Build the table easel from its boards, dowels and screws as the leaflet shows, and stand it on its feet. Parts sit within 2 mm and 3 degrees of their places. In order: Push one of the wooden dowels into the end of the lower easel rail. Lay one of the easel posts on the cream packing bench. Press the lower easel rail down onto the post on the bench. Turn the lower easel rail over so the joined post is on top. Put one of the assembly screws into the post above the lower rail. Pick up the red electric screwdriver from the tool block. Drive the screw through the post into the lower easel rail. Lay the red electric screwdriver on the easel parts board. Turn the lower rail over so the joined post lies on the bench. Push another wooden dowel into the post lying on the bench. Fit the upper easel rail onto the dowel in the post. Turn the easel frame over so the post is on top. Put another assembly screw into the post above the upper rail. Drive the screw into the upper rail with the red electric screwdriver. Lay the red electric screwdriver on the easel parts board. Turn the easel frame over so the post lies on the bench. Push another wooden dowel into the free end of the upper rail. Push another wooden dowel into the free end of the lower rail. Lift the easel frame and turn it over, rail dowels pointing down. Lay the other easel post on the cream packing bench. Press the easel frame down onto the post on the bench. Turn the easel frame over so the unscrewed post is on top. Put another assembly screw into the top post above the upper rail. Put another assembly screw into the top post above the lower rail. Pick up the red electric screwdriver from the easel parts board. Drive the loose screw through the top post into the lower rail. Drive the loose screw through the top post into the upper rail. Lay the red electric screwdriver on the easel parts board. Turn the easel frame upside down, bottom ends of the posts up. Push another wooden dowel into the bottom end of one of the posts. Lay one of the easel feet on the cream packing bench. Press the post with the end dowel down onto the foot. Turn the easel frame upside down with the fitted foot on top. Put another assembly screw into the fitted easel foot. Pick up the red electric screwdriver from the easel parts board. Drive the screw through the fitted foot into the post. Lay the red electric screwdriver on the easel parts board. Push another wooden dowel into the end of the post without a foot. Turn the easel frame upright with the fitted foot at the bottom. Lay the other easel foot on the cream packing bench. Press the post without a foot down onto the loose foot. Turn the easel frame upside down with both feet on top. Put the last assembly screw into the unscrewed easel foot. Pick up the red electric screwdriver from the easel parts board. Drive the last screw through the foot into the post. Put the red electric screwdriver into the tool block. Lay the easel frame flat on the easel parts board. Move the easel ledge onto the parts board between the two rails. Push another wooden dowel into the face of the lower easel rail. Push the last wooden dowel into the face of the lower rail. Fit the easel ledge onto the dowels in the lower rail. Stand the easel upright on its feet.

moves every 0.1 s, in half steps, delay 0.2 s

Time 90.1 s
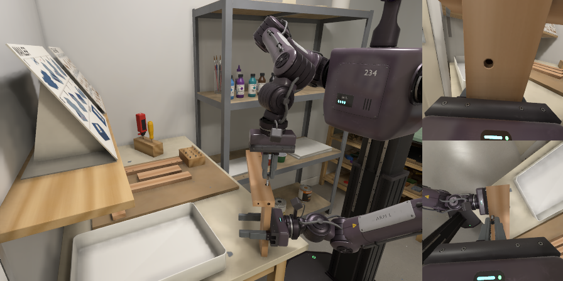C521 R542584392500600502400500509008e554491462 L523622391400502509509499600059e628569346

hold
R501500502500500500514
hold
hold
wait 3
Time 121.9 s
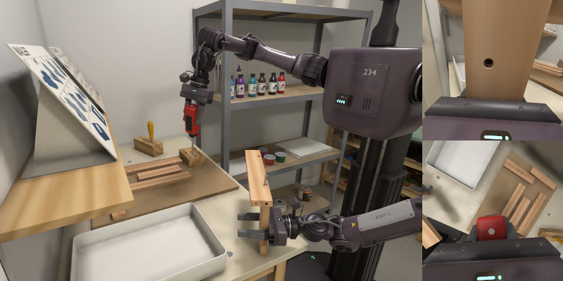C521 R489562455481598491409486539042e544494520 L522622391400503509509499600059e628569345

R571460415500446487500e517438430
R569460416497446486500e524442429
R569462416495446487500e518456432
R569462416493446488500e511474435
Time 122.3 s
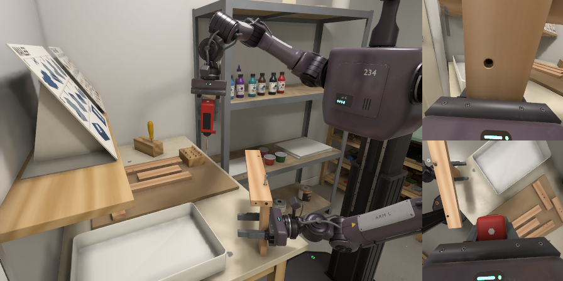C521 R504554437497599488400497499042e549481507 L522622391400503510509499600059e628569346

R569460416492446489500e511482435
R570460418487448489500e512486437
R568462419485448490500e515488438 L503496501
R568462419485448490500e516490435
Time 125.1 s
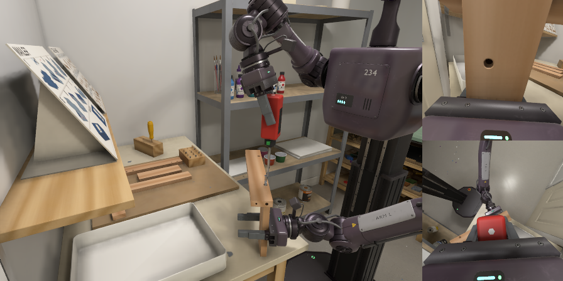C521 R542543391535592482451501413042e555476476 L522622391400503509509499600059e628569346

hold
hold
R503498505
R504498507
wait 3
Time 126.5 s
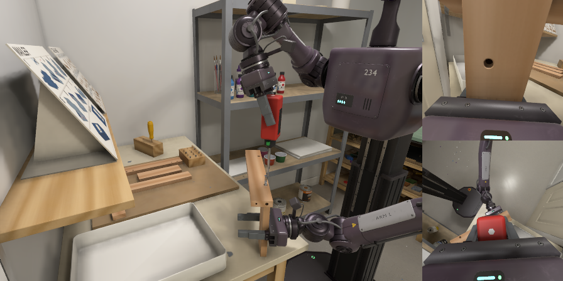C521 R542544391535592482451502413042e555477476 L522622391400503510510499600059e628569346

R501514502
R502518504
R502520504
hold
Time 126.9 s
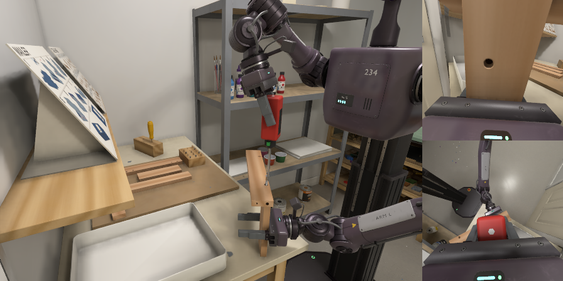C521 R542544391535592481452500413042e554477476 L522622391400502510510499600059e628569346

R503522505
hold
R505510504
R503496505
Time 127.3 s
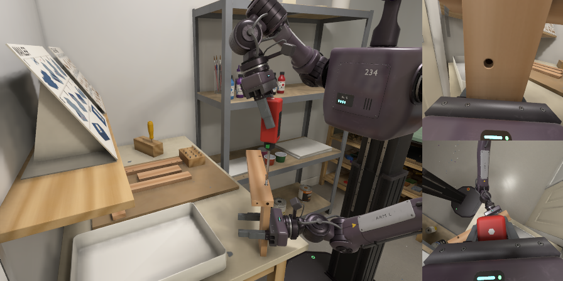C521 R542547391535592482451501413042e553479476 L522622391400503509509499600059e628569346

L505496504502500499500
R505496504
R502498504
hold
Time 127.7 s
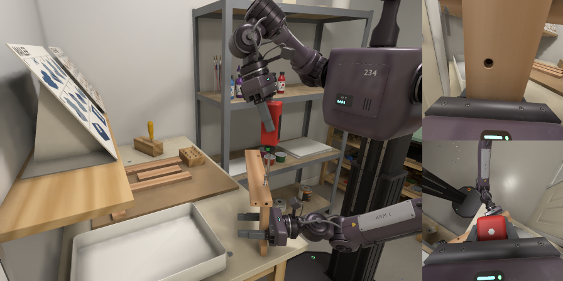C521 R543547391535592482451501413042e553478477 L522622391400503509509499600059e628569345

L501498502
R502498504
hold
hold
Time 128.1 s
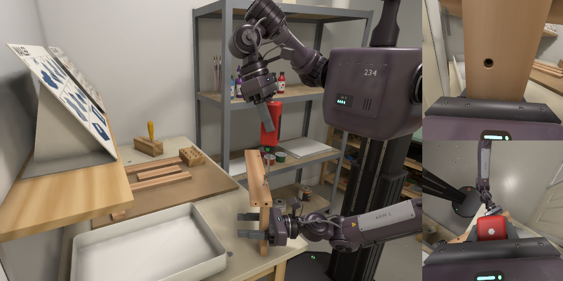C521 R542548391535592482451501413042e553479476 L522622391400503509509499600059e628569345

R502494504
R502490504
R502482504
R504474503
R504470503
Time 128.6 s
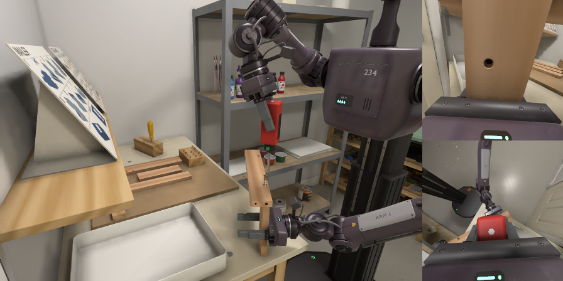C521 R542546391535592482451501413042e554478476 L522622391400503509509499600059e628569345

R504472503
R504480503
R502486504
hold
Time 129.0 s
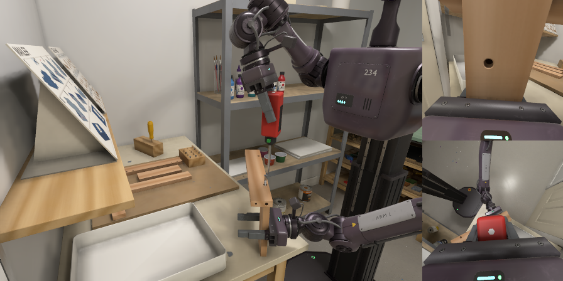C521 R542541391535592482451501413042e556475475 L522622391400503509509499600059e628569345

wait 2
R502498504
R502500504501500502500
R500502504503500501500
R500504504503500501500
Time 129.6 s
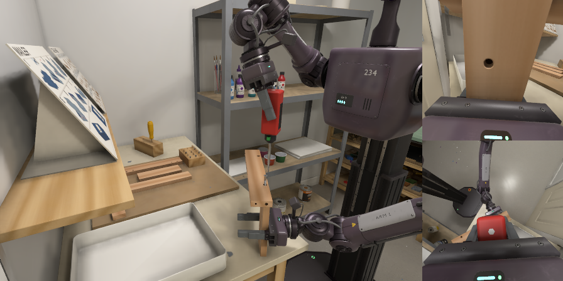C521 R542540391535592482451501413042e557475475 L522622391400503509509499600059e628569345

R502506504
R502506504501500502500
R502504504
R503502505
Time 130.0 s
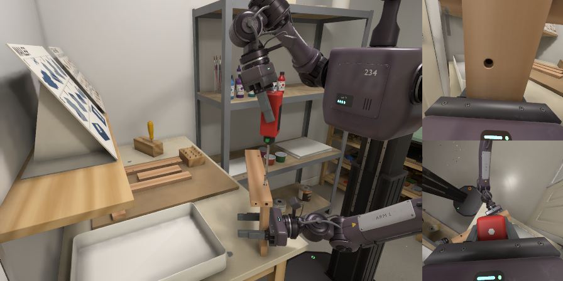C521 R542542391534593484451502413042e557475474 L522622391400503509509499600059e628569345

hold
hold
hold
hold
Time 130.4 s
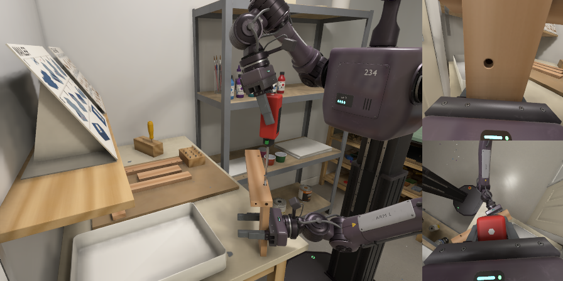C521 R542543391534593484451502413042e557476474 L522622391400503509509499600059e628569345

hold
R501498502
R501500502
R504504503
R505506504
R503506505
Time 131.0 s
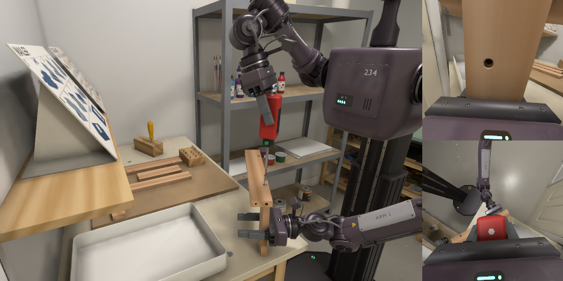C521 R542544391533593484451502413042e556476474 L522622391400503509509499600059e628569345

R502508504
R502512504
R504516503
hold
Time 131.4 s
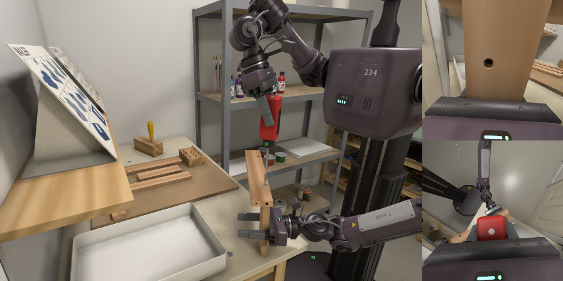C521 R542544391534593484451502413042e556477474 L522622391400503509509499600059e628569346

R502512504
R501514502
hold
hold
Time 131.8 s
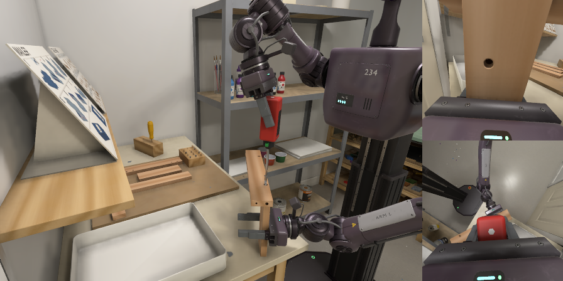C521 R542545391534593484452502412042e556477474 L522622391401503510510499600059e628569346

R501514502
hold
hold
R503512501
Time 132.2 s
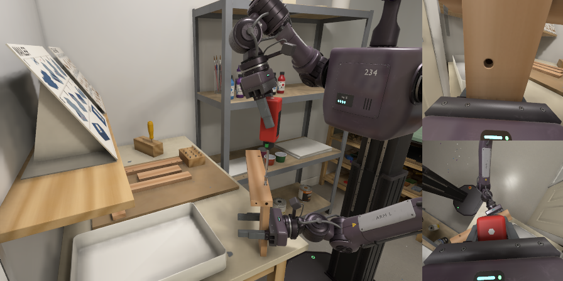C521 R542545391534593484452503412042e556477474 L522622391401503510510499600059e628569346

R503512501
hold
hold
R501508502
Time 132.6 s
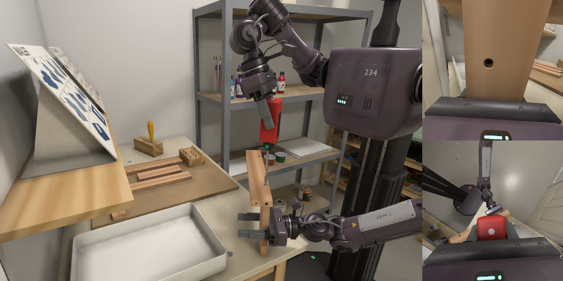C521 R542546391534593484452503412042e556477474 L522622391401503510510499599059e628569345

hold
hold
hold
hold
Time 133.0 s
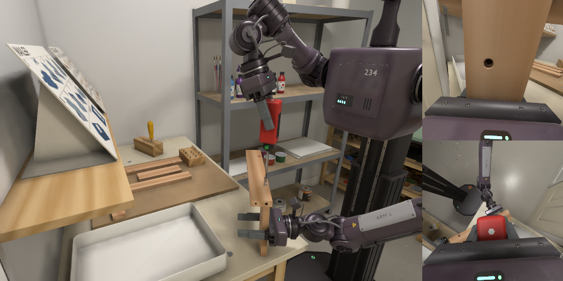C521 R542546391534593484453502412042e555477474 L522622391401503510510499599059e628569345

R501504502
R501504502
hold
R502504504
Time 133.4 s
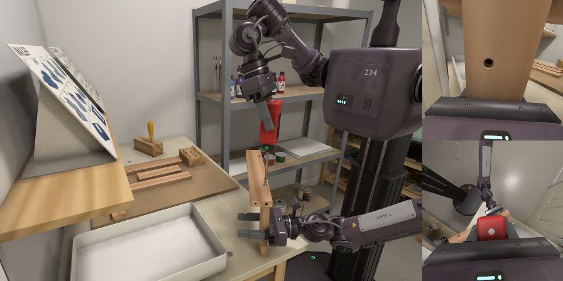C521 R542547391534593484453502412042e555477474 L522622391401503511511499599059e628568345

R502506504
hold
R501506502
hold
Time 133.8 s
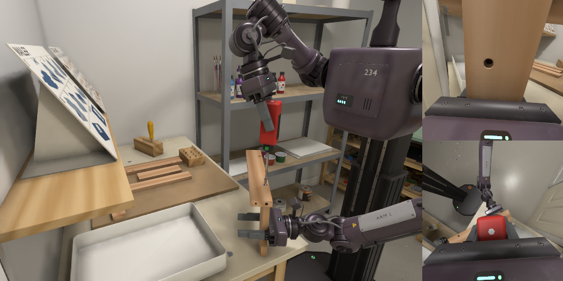C521 R542547391534593484453502412042e555478474 L522622391401503510510499599059e628569345

R501508502
hold
R501508502
R501508502
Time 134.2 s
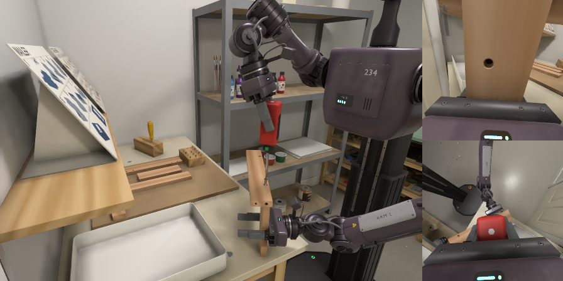C521 R542547391534593484453502412042e555478474 L522622391401503511511499599059e628569345

R501510502
hold
R501510502
R501512502
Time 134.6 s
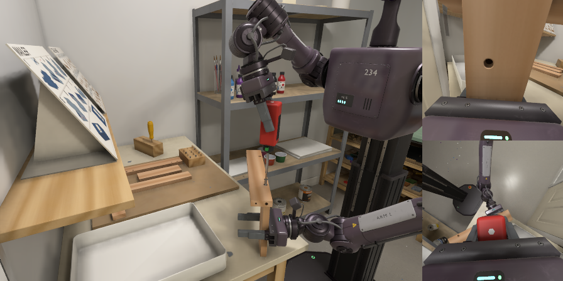C521 R542548391534593484453502412042e555478474 L522622391401503511511499599059e628569345

hold
R501512502
hold
R501512502
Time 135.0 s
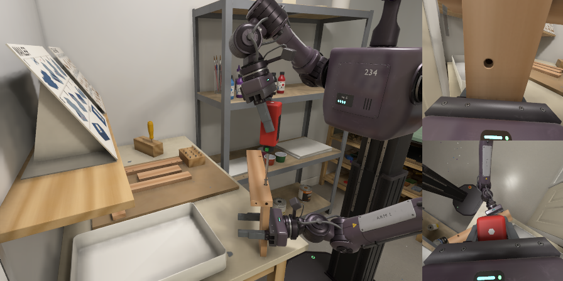C521 R542548391534593484453502412042e555478474 L522622391401503511511499599059e628569345

R501514502
hold
R500514500
R500514500
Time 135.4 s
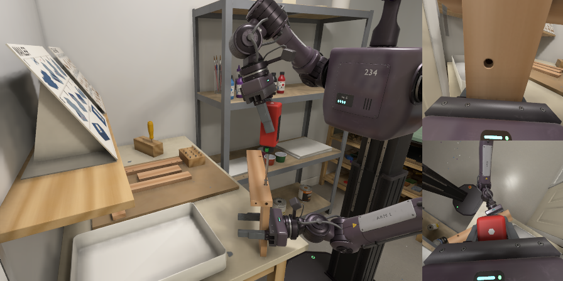C521 R542548391534593484453502412042e554478474 L522622391401503511511499599059e628569345

R501514502
R501514502
R501514502
R501514502
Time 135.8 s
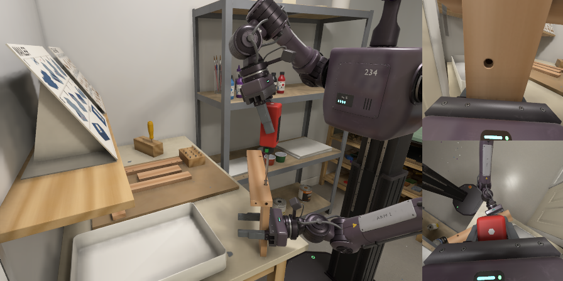C521 R542549391534593484453502412042e554478474 L522622391401503511511499599059e628568345

R501514502
R500514500
R501514502
R501514502
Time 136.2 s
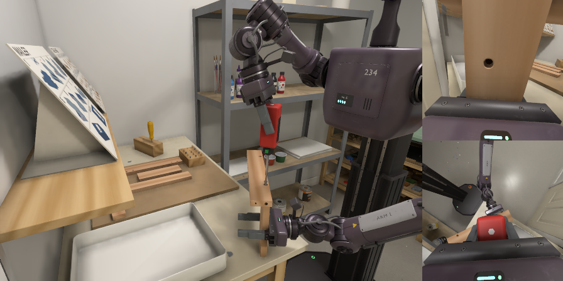C521 R542549391534593485454502411042e554479474 L522622391401503512512499599059e628568345

R501514502
R501514502
R501516502
hold
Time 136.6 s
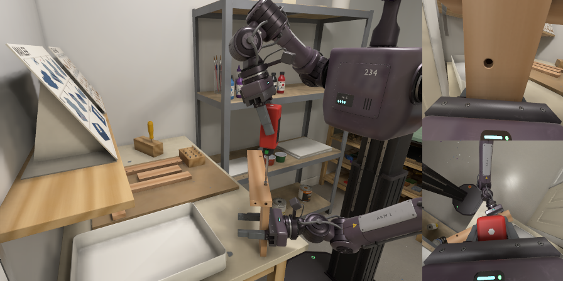C521 R542550391534593485454502411042e554479474 L522622391401503512512499599059e628568345

hold
R500514500
R501514502
R501514502
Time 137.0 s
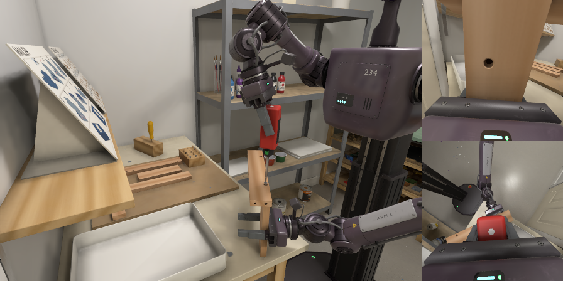C521 R542550391534593485454502411042e554479474 L522622391401503512512499599059e628568345

R501514502
hold
hold
hold
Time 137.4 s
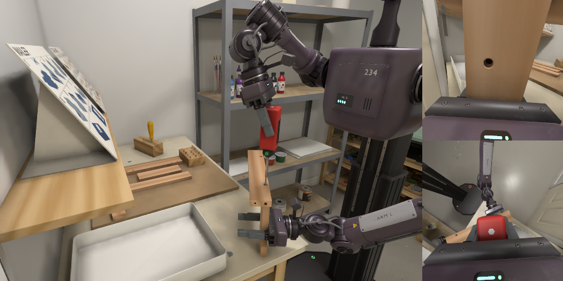C521 R542551391534593485455502411042e554479474 L522622391401503512512499599059e628568345

hold
hold
hold
R501508502
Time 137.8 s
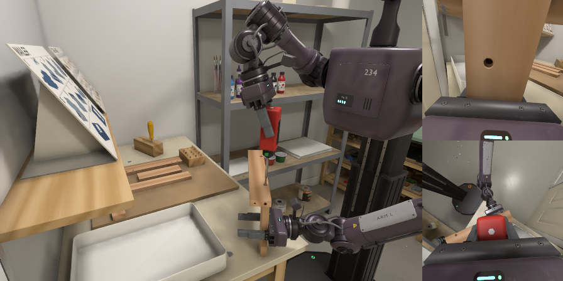C521 R542551391534593485455502411042e554479474 L522622391401503512512499599059e628568345

R501508502
hold
R501508502
hold
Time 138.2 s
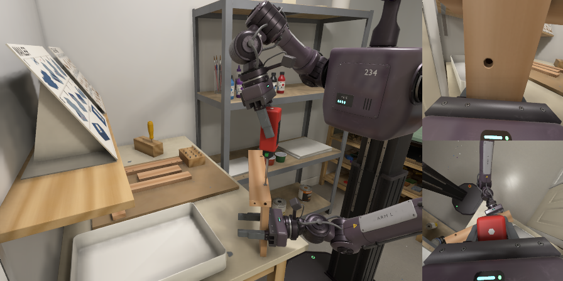C521 R542551391534593485455502411042e553480474 L522622391401503513513499599059e628568345

hold
R501506502
hold
R499508503
